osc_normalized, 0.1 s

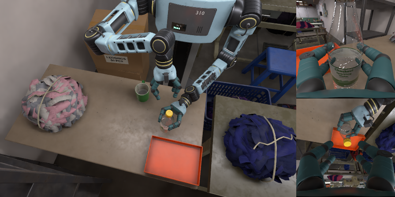R 450 -37 295, 33 18 -93, -33 94 6, 52, tips 19 -34 131, 19 35 131, -19 34 131, -19 -33 131. L 513 -14 105, 87 -49 0, -49 -87 0, 47, tips 19 31 130, 19 -32 131, -19 -32 131, -19 32 131. Camera 786 -20 914, -43 -12 -90, -23 97 -2

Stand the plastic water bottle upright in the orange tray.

[0.000, 0.000, 0.000, 0.000, 0.000, 0.000, 0.06, 0.000, 0.000, 0.000, 0.000, 0.000, 0.000, 0.000, 0.000, 0.000, 0.000, 0.000, 0.000, 0.000, 0.000, 0.000, 0.000, 0.000, 0.000, 0.42, 0.000, 0.000, 0.000, 0.000, 0.000, 0.000, 0.000, 0.000, 0.000, 0.000, 0.000, 0.000]
